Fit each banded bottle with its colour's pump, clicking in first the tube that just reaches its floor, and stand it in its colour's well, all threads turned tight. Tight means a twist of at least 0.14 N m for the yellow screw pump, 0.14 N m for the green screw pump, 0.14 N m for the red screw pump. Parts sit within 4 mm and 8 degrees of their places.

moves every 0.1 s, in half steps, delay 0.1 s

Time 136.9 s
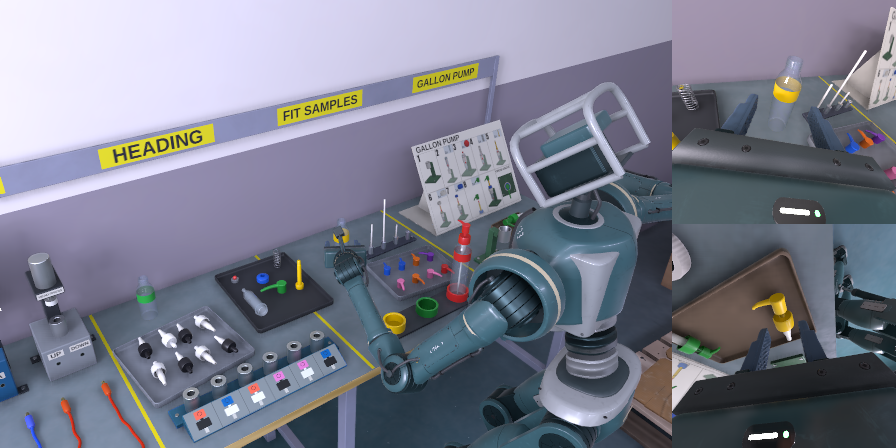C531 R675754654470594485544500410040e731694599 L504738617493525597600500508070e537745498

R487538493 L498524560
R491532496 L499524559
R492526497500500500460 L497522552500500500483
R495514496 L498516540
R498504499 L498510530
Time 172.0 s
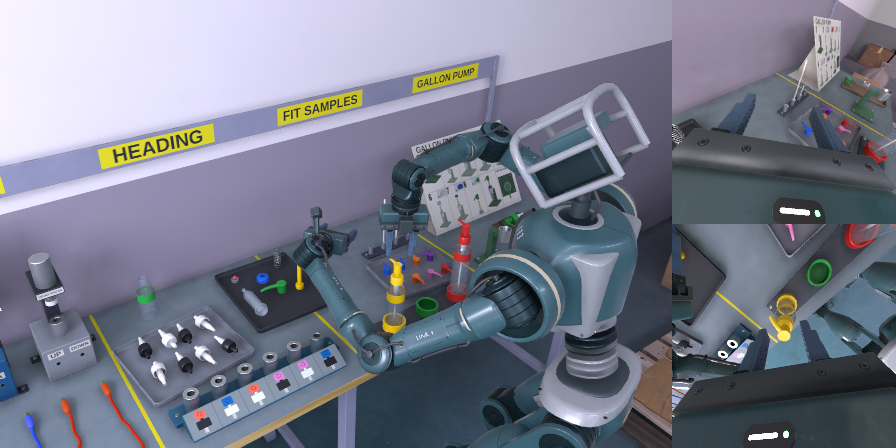C531 R538708565494600504599505514044e599654611 L502719606536524590593500463076e524732500

R519470596527404514500e564494569
R518474585527416510500e558498557
R512480568524432505500e547498541
R508486543518456503500
R504494522510478503500
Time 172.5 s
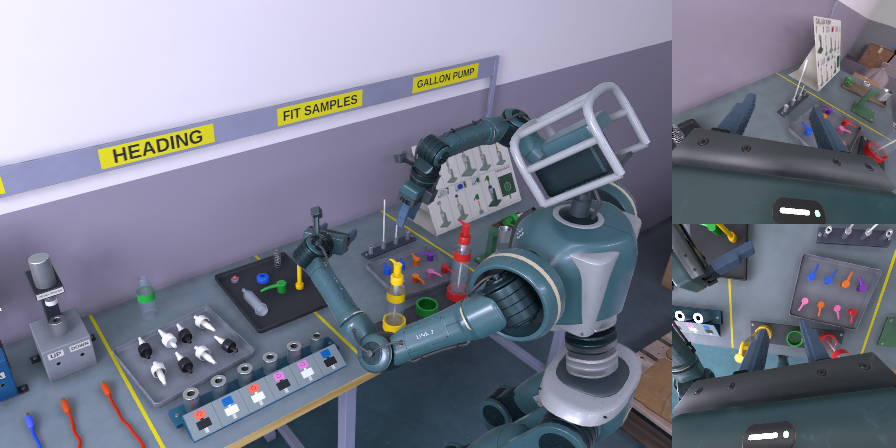C531 R543700590475596514555502583044e616652628 L502719606536524590593500463076e524731500

R501498508504492501500
hold
hold
hold
hold
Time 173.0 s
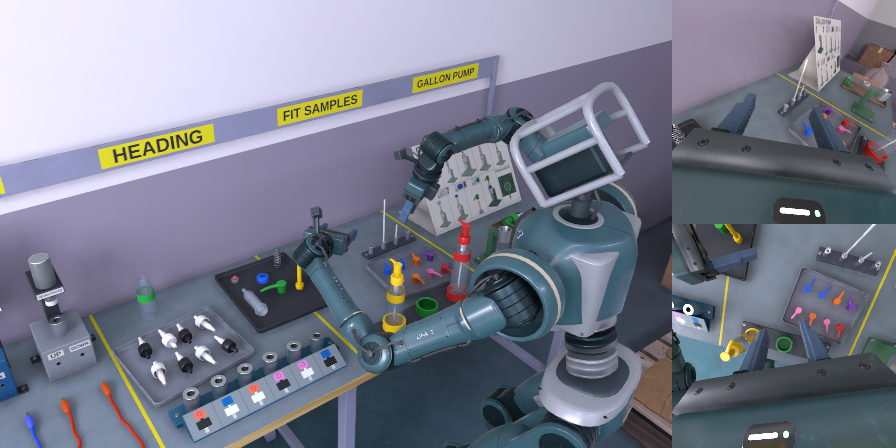C531 R544700593473595516547498588044e618652630 L502720606536524590593500463076e524731500

hold
B501502500
B502504501
B502507502
B503509503
B504511503
B505514503
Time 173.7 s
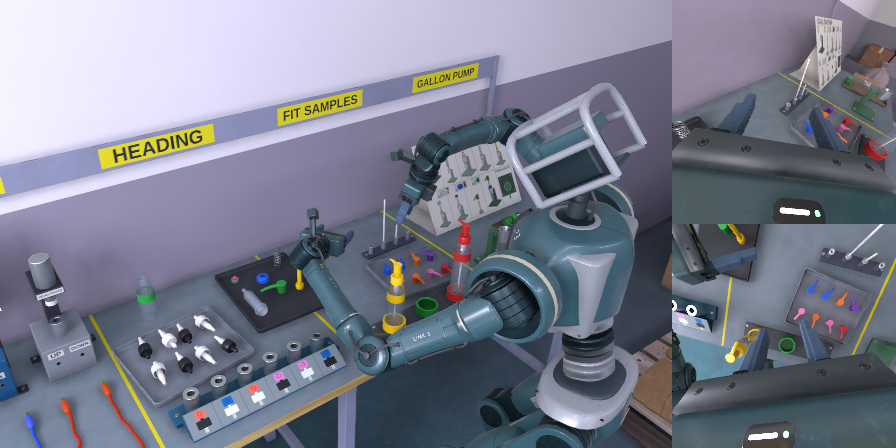C531 R541699591473595516546498589044e615652628 L499719604535524590593500464076e521731498

B506516504
B507518504
B508519505
R500500500 B508521505
B509524506
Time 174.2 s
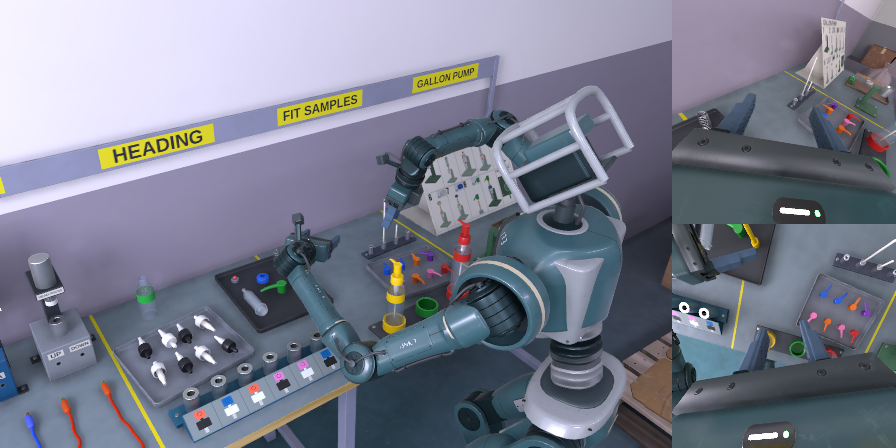C531 R533700586473595515545498589044e605652623 L491720598534524591594500465076e513731491

B510526506
B510527507
B510529507
B511530508
B512531508
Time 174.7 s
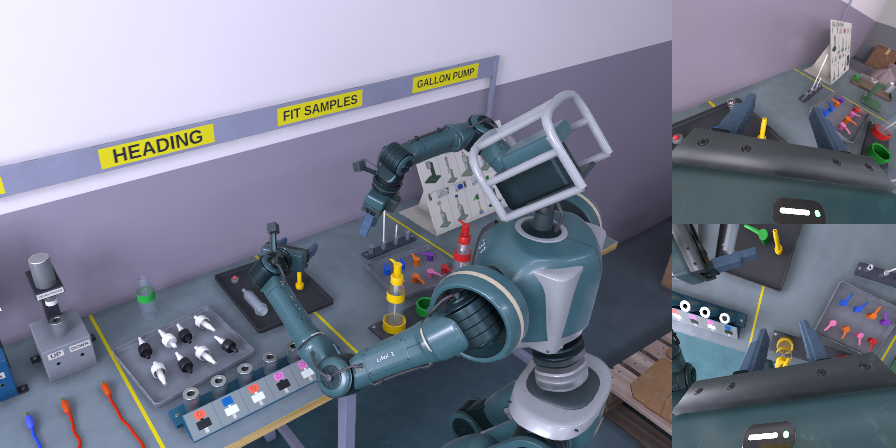C531 R518700576472595515543498590044e589652615 L476720588532524592594500467076e500731481

B513534508
B513534508
B513535509
B513536510
B513537509
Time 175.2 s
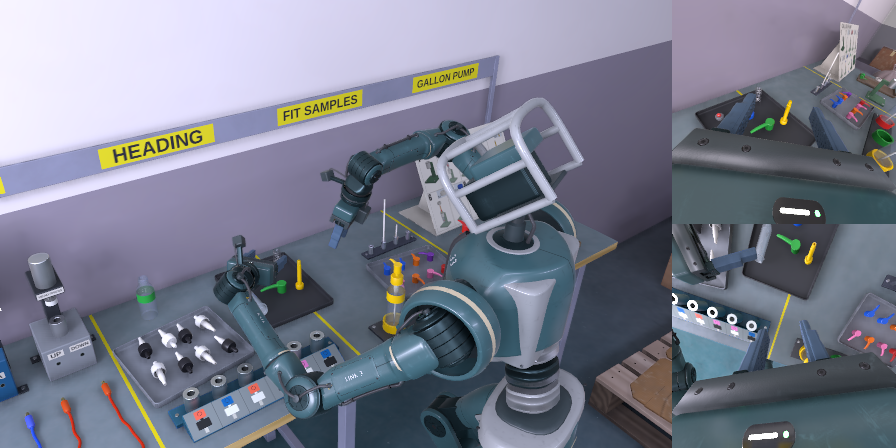C531 R497700561472595514540498592044e568652604 L455720571529524593596500471076e484731467

B514539509
B515538510
B515539510
B514539510
B514540510
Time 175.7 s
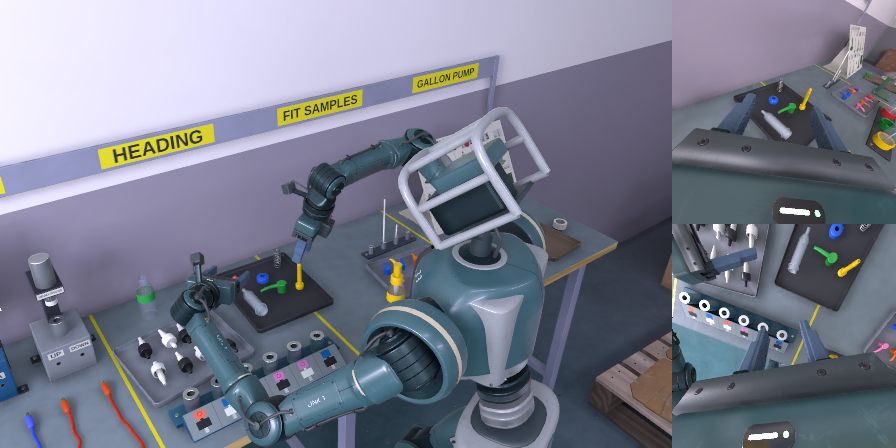C531 R478700547472595513537498593044e545652591 L435720555525524594597500474076e467731451

B515540510
B515540510
B515539510
B514539509
B514538509
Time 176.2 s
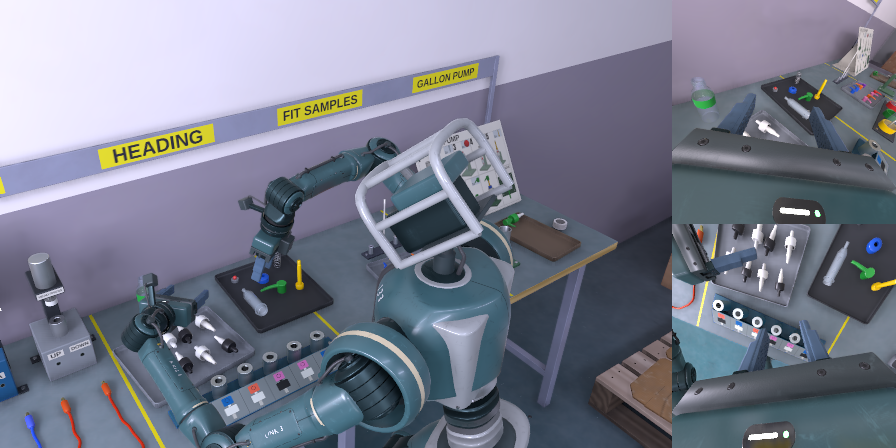C531 R454700527471595512533498595044e522652576 L411720534521524595598500478076e449731433

B514538510
B514537510
B514537509
B513535508
B512534508
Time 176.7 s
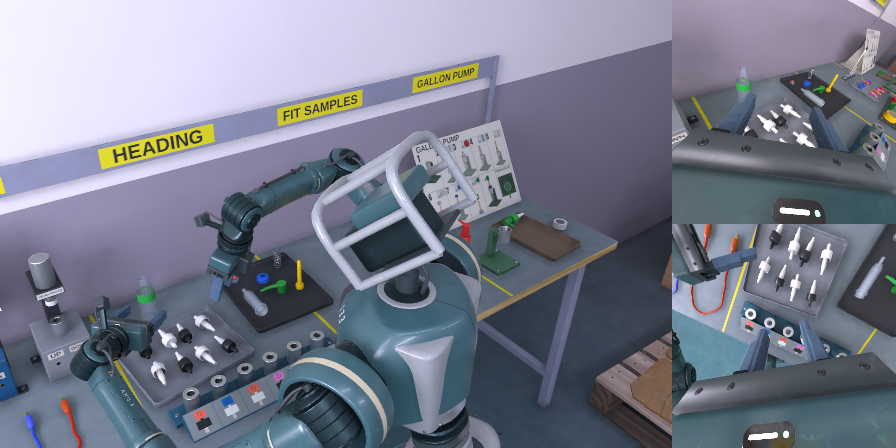C531 R437700512471595511529498596044e500652561 L393719517518524595598500481076e433731415

B512533508
B512531508
B511530508
B511528507
B510527507
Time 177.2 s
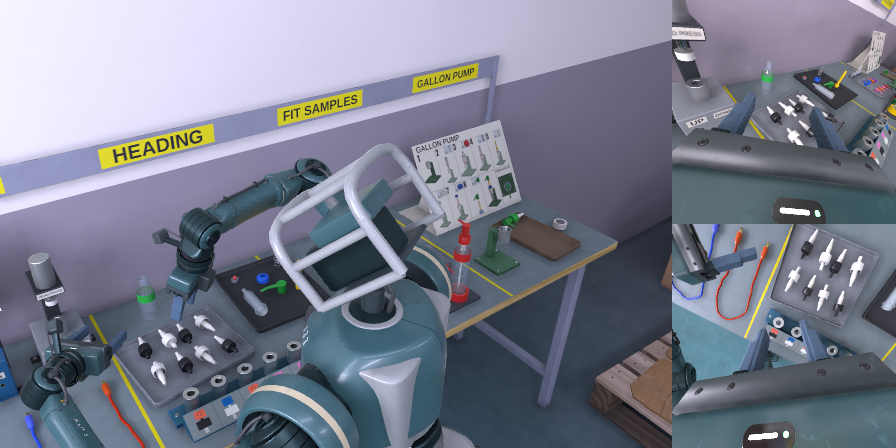C531 R418700494470595510526498597044e482652547 L375720498515524596599500485076e419731399

B509525506
B509523506
B508522506
B507520505
B507517504
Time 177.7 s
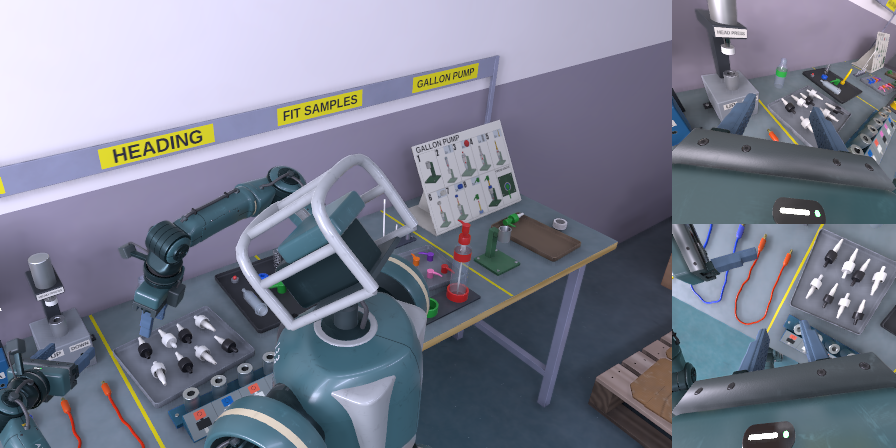C531 R407699483470595509524498597044e469652536 L364719486513524596599500487076e409731387

B506515504
B505513503
B504511503
B503509502
B503507502
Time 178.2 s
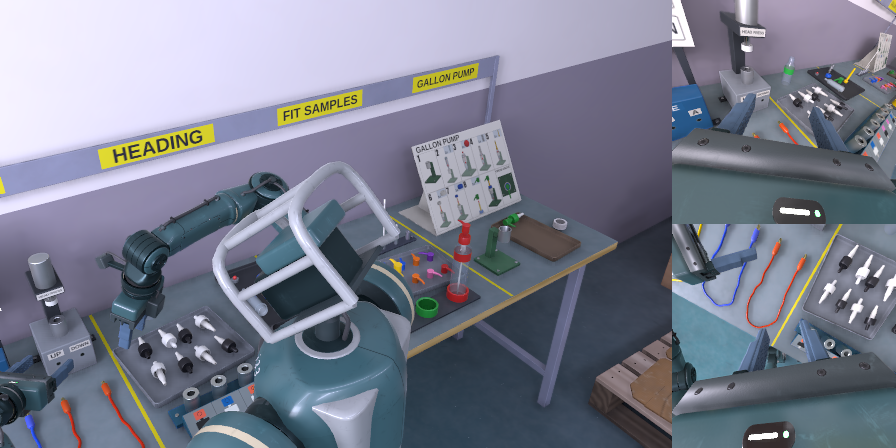C531 R399700475470595509522498597044e461652530 L355720477511524596599500488076e404731380

B502504501
hold
hold
hold
hold
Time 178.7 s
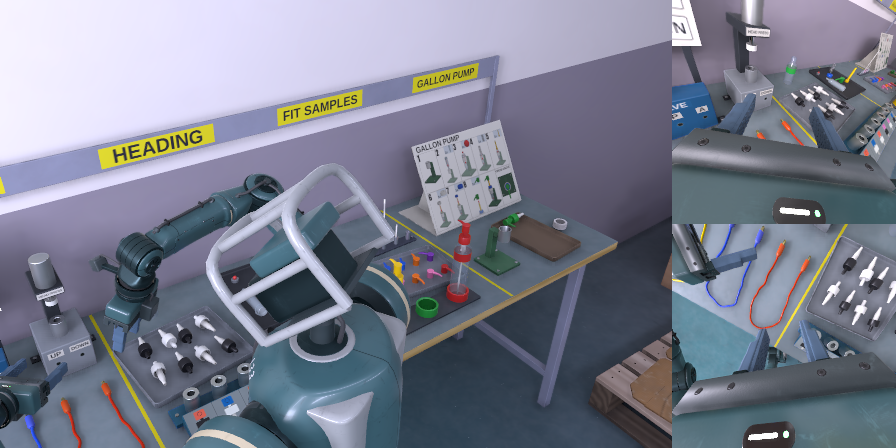C531 R397700473470595508522498598044e459652528 L354719475511524596599500489076e402731378

R497504510500502500504
R493506527500504500500
R488512551500506500500
R484518573500510500500
R479524591500514500500
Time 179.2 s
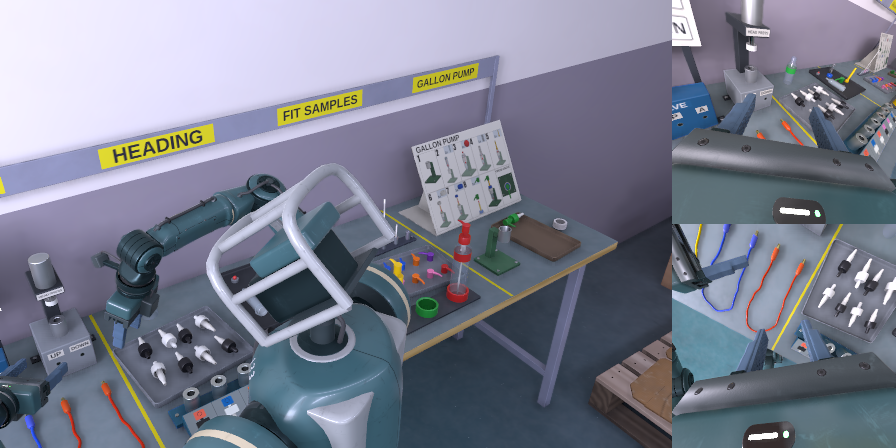C531 R396701479470595509525498597048e461654532 L354719475511524596599500489076e402731378

R474528604500516500500
R473528609499516502500e529524538
R473528612499516502500e528520533
R475526610502516501500e523520526
R475528610502516501500e516524522
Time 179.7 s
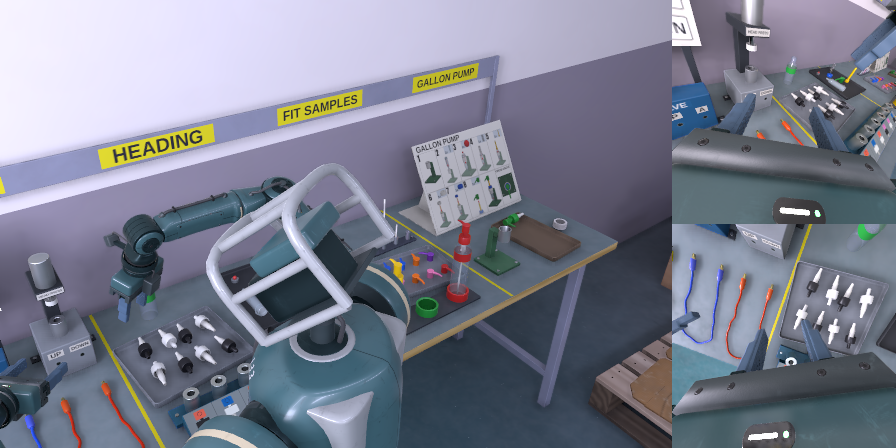C531 R390708505471595512537499593048e468660542 L354720475511524596599500489076e402731378

R473530612500516503500e513526519
R473528609500516503500e508522513
R473528612502516501500
R472528610502516501500
R473528609500516503500
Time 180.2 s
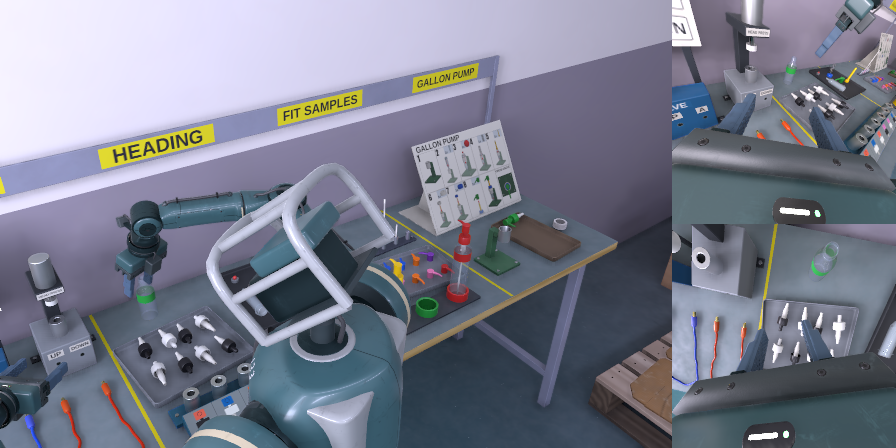C531 R383716539473595518552499585048e471667546 L354719475511524596599500489076e402731378

R475526606500514503500
R476522594500514503500
R478520578500512503500
R483514554500508503500
R489508532502504501500
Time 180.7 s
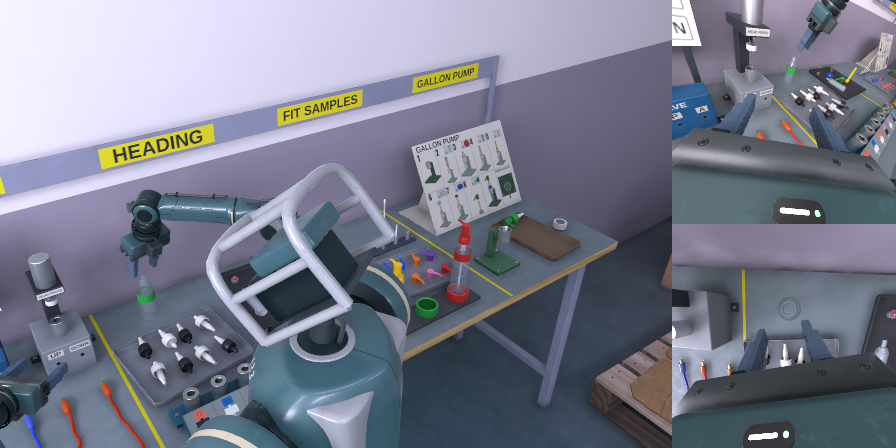C531 R377724567474594521564500577048e465674544 L354720475511524596599500489076e402731378

hold
R497500500
hold
hold
hold
hold
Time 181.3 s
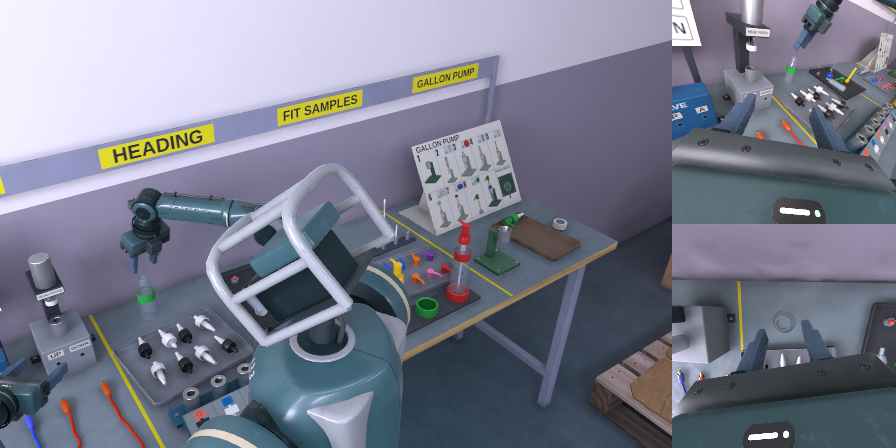C531 R376725571474594522565500576048e463676542 L354720475511524596599500489076e402731378

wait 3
R500508497500500500496
R498520496
R496536499e497510498
R493544500500500500491
R493540503
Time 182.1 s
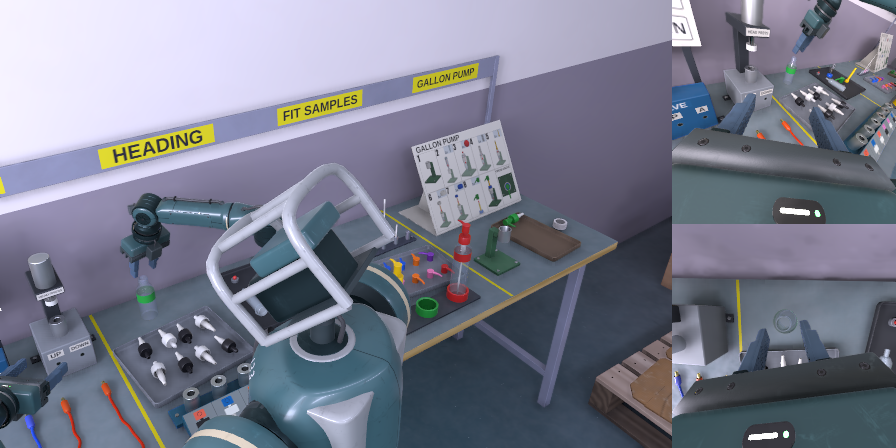C531 R375728570474594522565500576044e463677542 L354719475511524596599500489076e402731378

R492532504
R494524505
R495522504
R498512503
hold
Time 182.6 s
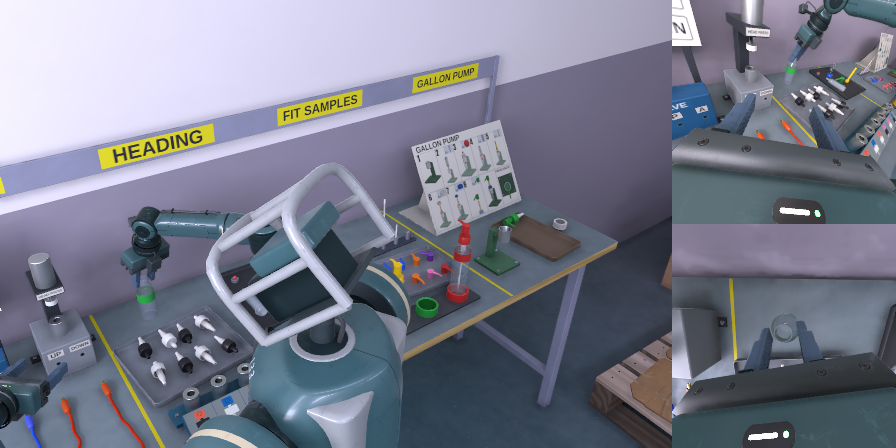C531 R373738571474594522565500576035e460682540 L354720475511524596599500489076e402731378

hold
R500500500500500500465
hold
hold
hold
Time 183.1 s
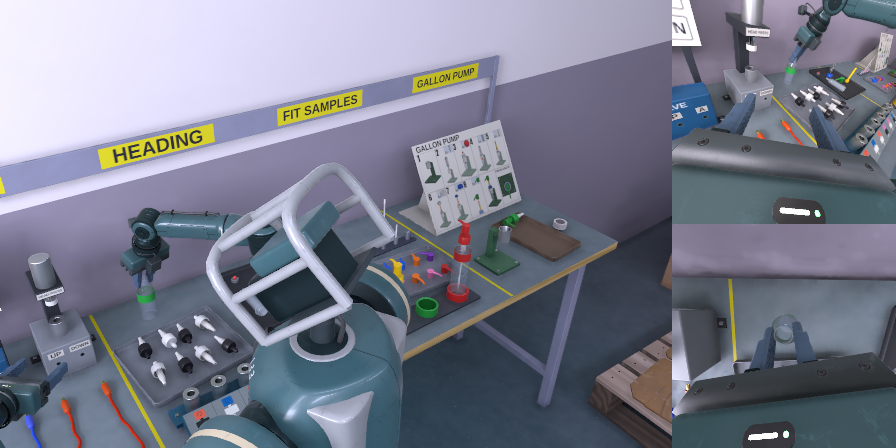C531 R373738571474594522565500576025e460682540 L354720475511524596599500489076e402731378

hold
hold
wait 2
R500488500 L506500505500502500500
R499472494 L512500511500506500500
R506446467500496500500 L524502522500512500500
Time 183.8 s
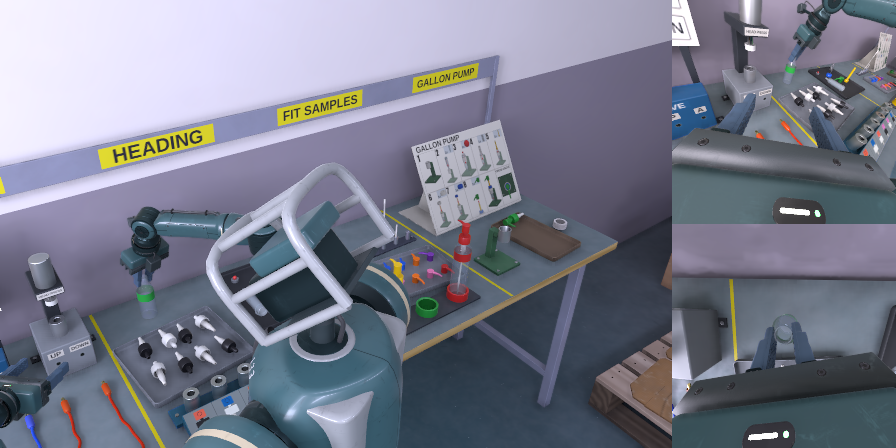C531 R373736571474594522565500576022e460682540 L355720476512524596599500488076e402731378

R514428436500490500500 L536504531500518500500
R521424414498486499500e536446521 L551502542499524502500
R523436403498484499500 L558502549499528502500
R523454403498484499500 L562504555500530500500
R520470411498484499500 L560504553500528500500
